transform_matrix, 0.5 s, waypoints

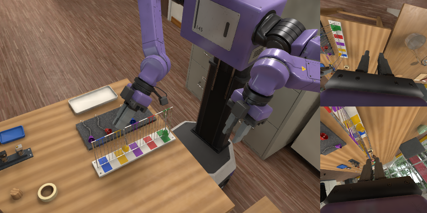R 617 70 204, 72 5 -69, 20 94 27, 12. L 426 342 268, 24 -4 -97, 15 99 0, 27. Camera 886 518 806, -49 -50 -71, -75 66 5
right matrix: -0.666 0.199 0.719 0.617 0.333 0.941 0.049 0.070 -0.668 0.272 -0.693 0.204; gripper: 0.012
left matrix: -0.959 0.151 0.240 0.426 0.146 0.989 -0.037 0.342 -0.243 -0.001 -0.970 0.268; gripper: 0.027

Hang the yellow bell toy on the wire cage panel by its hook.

right matrix: -0.666 0.198 0.719 0.618 0.334 0.941 0.049 0.063 -0.667 0.273 -0.693 0.191; gripper: 0.009
left matrix: -0.959 0.151 0.240 0.425 0.147 0.989 -0.037 0.342 -0.243 0.000 -0.970 0.268
